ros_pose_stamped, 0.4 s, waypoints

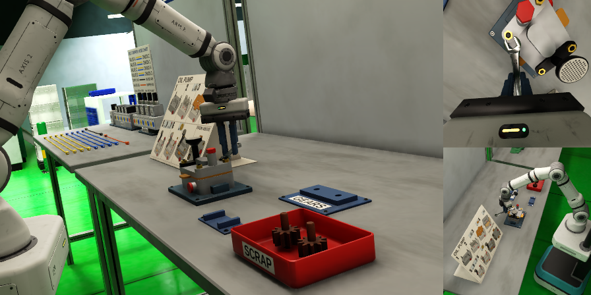R 574 231 84, 0 1 -100, -91 42 0, 13. Camera 355 -971 301, 16 97 -17, 97 -18 -13
pose: {position: {x: 0.5738, y: 0.2310, z: 0.0842}, orientation: {x: -0.540, y: 0.842, z: 0.002, w: 0.002}}
gripper: {position: 0.0130}

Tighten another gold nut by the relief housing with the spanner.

pose: {position: {x: 0.5915, y: 0.2180, z: 0.0840}, orientation: {x: -0.438, y: 0.899, z: -0.001, w: 0.003}}
gripper: {position: 0.0000}
